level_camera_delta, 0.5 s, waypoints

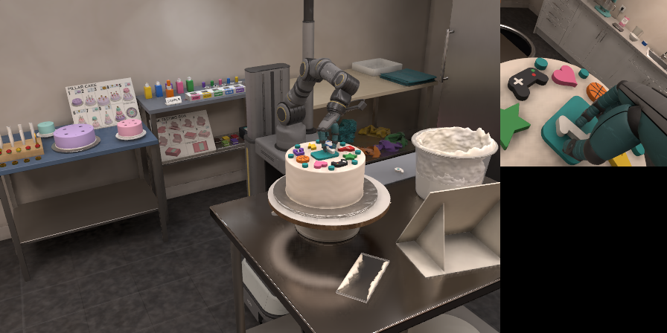R 234 610 1445, 9 98 -17, -86 0 -50, 12, tips 12 22 104, 13 55 106, 6 38 52. Base. Camera 895, -2 42 91, 100 4 0

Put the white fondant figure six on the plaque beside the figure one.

R500500500500500500504t500498500i500504500m500499505
